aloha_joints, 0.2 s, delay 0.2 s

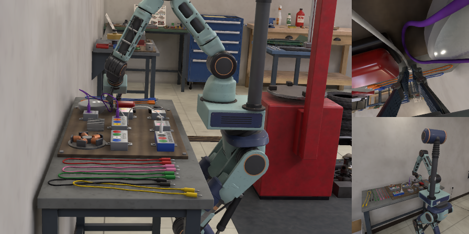R joints 0 34 3 120 -67 54 -33, 448 -180 28, 1 -72 -69, 100 1 1, 11. Torso joints 306. Base. Camera 440 2002 548, -12 -96 -25, -99 11 5
[-0.006, 0.592, 0.056, 2.091, -1.164, 0.942, -0.568, 0.08, 0.306, 0.000, 0.000, 0.000]

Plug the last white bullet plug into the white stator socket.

[0.113, 0.356, 0.119, 2.063, -0.938, 0.967, -0.939, 0.00, 0.306, 0.000, 0.000, 0.000]
